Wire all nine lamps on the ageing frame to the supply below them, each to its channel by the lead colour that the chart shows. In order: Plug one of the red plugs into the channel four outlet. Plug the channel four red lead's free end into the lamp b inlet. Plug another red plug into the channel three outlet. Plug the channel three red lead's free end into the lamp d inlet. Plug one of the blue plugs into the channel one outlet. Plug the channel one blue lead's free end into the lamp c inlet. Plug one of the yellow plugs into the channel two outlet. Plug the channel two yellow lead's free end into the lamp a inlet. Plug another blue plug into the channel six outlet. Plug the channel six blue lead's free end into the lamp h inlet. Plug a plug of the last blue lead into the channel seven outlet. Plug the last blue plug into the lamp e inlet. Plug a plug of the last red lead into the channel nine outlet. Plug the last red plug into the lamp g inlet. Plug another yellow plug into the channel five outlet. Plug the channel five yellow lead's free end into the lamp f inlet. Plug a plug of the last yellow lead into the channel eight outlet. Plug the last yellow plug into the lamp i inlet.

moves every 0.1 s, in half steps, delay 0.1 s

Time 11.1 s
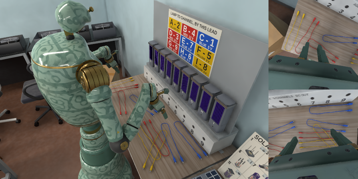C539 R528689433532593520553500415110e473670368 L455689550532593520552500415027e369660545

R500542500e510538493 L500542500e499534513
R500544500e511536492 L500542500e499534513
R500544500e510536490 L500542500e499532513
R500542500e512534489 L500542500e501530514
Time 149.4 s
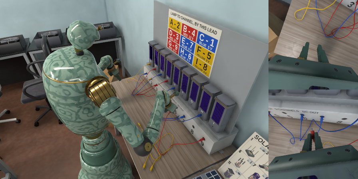C539 R556704451540587529557501418011e503679377 L456706551532593520553500415028e385696513

R589482517499534498500
R561490515500518497500
R535496511
R516498505
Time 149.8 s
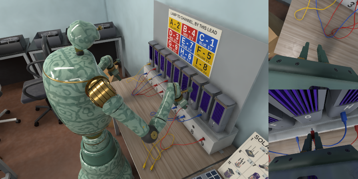C539 R573701454546587519537500407011e509677388 L456706551532593520553500415028e385696513

hold
R500500500
hold
hold
hold
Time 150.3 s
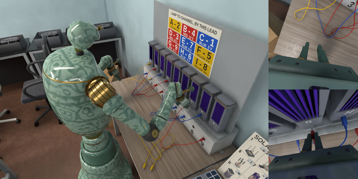C539 R574701455547586519537500407011e509677388 L456706551532593520553500415028e385696513

R505496504499500498500
R509494506500500497500
R512496506
R511500505502500499500
R511500505
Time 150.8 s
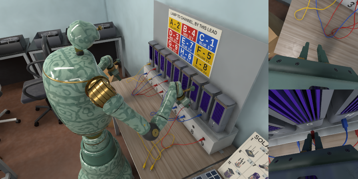C539 R576700456548586519537500407011e510676390 L456706551532593520553500415028e385696513

R514498505
R514498505
R516500505
R517500507
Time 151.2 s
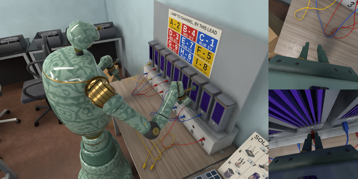C539 R578700456547586519537500407011e511676391 L456706551532593520553500415028e385696513

R520500508
R516500505
hold
hold
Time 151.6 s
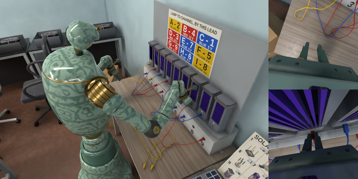C539 R579700457546587519538500407011e512675392 L455706550532593520553500415028e384696513

R506500501
R499500498
R496500498
hold
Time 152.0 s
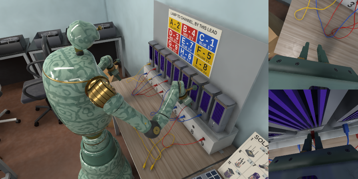C539 R579700457547586519538500407011e511676392 L456706551532593520553500415028e385696513

hold
R497500500500500500517
hold
hold
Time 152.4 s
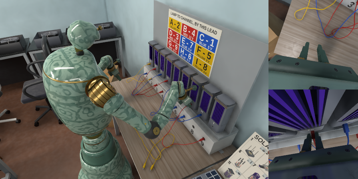C539 R579700457548586520537500407027e511676391 L456706551532593520553500415028e385696513

hold
R497498500
R490492497
R480486492
